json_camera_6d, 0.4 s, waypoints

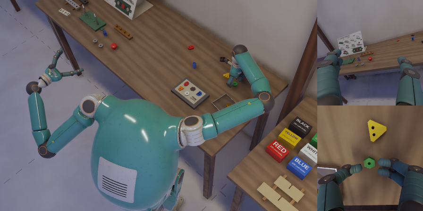R 410 -123 1768, 10 57 82, 73 -60 33, 32, tips 0 -25 130, 12 24 131, -12 23 131. L -453 -230 1698, 64 -63 44, 74 67 -11, 126, tips 0 75 145, 12 -74 147, -12 -74 147. Base. Camera 1445, -10 -56 -82
{"right": {"position": [0.410, -0.123, 1.768], "rotation": [-0.681, -0.563, 0.469, 0.726, -0.603, 0.330], "gripper": 0.032, "thumb": [0.000, -0.025, 0.130], "index": [0.012, 0.024, 0.131], "middle": [-0.012, 0.023, 0.131]}, "left": {"position": [-0.453, -0.230, 1.698], "rotation": [0.222, -0.393, -0.892, 0.738, 0.666, -0.110], "gripper": 0.126, "thumb": [0.000, 0.075, 0.145], "index": [0.012, -0.074, 0.147], "middle": [-0.012, -0.074, 0.147]}, "base": [0.000, 0.000, 0.000]}

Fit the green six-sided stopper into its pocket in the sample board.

{"right": {"position": [0.411, -0.116, 1.778], "rotation": [-0.674, -0.568, 0.472, 0.732, -0.598, 0.326], "gripper": 0.031, "thumb": [0.000, -0.026, 0.130], "index": [0.012, 0.024, 0.131], "middle": [-0.012, 0.023, 0.131]}, "left": {"position": [-0.453, -0.230, 1.698], "rotation": [0.222, -0.393, -0.892, 0.738, 0.666, -0.110], "gripper": 0.126, "thumb": [0.000, 0.075, 0.145], "index": [0.012, -0.074, 0.147], "middle": [-0.012, -0.074, 0.147]}, "base": [0.000, 0.000, 0.000]}
